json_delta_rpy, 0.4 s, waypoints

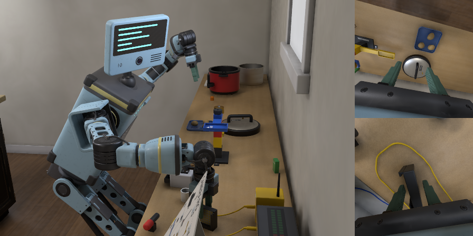R 527 -531 54, 0 1 -100, 45 90 1, 42. L 402 323 300, 21 -1 -98, -1 100 -1, 58. Base. Camera 650 -1683 792, -16 93 -33, 99 16 -3

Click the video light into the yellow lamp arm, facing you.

{"right": {"position": {"x": 0.0, "y": 0.1, "z": 0.5}, "rotation": {"roll": -0.2, "pitch": -0.3, "yaw": 0.0}, "grip": 0.08}, "left": {"position": {"x": 0.0, "y": -0.3, "z": 0.2}}, "base": {"forward": 0.1, "left": -0.1, "turn_left": 0.0}}
